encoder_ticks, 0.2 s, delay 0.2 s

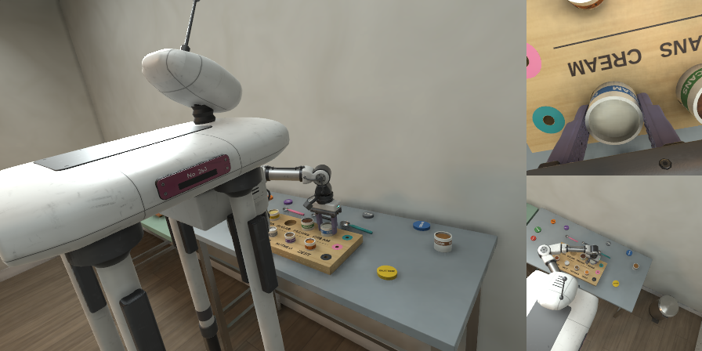R joints -63 95 92 127 -94 -85 -64, 622 -3 52, -1 -1 -100, 0 100 -1, 51. Torso joints 669. Base. Camera -254 -603 649, 66 68 -31, 67 -72 -16
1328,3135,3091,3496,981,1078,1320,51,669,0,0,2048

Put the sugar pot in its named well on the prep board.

1328,3138,3083,3495,973,1074,1321,68,669,0,0,2048
